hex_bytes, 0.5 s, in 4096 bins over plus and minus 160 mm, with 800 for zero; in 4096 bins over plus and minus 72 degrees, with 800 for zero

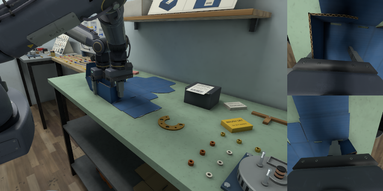R -102 279 696, 0 100 2, -78 2 -63, 0. L -203 300 808, -7 99 8, 77 0 64, 89. Base. Camera 315, 0 38 93, 100 0 0

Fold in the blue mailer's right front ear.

6628B87F77177357EBFFE8008008008008008002F9800800800
